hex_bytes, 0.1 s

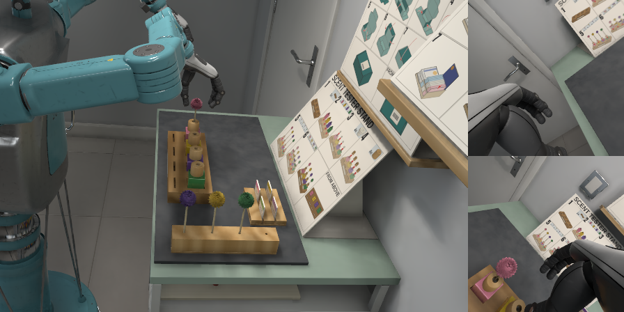R -21 525 1121, 0 100 -2, 97 0 24, 51, tips 15 13 125, 23 80 126, 6 80 126. L -123 503 1429, -1 100 0, -96 -1 -29, 50, tips 15 -14 124, 24 -79 125, 6 -79 125. Base. Camera 715, 7 52 85, 99 -13 0

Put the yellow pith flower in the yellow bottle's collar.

6D77D980A7F58027627718008008008008008008008008008008008008008008007B4800800800800800800800800800800800800
